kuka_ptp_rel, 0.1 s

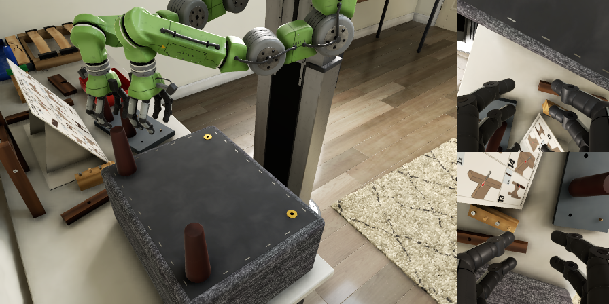R joints 3 -17 87 30 137 124 -59, 511 -213 186, 0 0 -100, -97 -23 0, 44, tips 19 -30 147, 18 30 147, -18 30 147, -18 -30 147. L joints -33 -1 66 47 123 146 -10, 470 -53 227, -1 -1 -100, 97 26 -1, 44, tips 19 30 147, 18 -30 147, -18 -30 147, -18 29 146. Torso joints 761. Base. Camera 863 623 744, -55 -54 -64, -70 71 0

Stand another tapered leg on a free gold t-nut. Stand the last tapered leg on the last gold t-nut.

R: PTP_REL {A1 -0.11, A2 0.20, A3 -0.13, A4 -0.10, A5 -0.04, A6 0.00, A7 0.10}
R: GRIP(44.6)
L: PTP_REL {A1 0.13, A2 0.03, A3 -0.05, A4 -0.01, A5 0.10, A6 -0.05, A7 -0.07}
L: GRIP(44.1)
SET_base({forward -9.9, left -24.5, turn_left -1.70})
